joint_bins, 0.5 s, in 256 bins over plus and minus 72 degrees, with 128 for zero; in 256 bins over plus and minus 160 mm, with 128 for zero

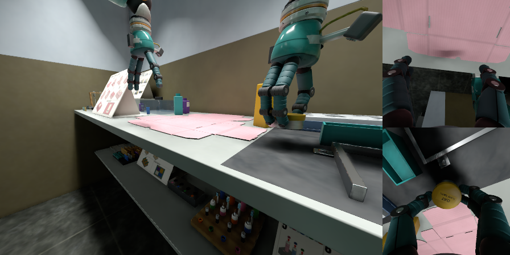R joints 130 33 -74 91 100 -94 -67, 462 67 55, 0 0 -100, -90 43 0, 48, tips 0 -33 145, 12 32 147, -12 32 147. L joints 55 133 -23 106 -53 83 -77, 407 451 135, 0 0 -100, 0 -100 0, 126, tips 0 75 145, 12 -74 147, -12 -74 147. Torso joints 307. Base. Head 39 12. Camera 159 58 83, 77 61 -20, 62 -78 0

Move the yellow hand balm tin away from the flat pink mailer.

123 130 127 129 123 131 118 68 128 128 128 128 128 128 128 128 128 128 128 128 128 128 128 128 255 128 128 128 128 128 128 128 128 128 128 128 128 128 128 128
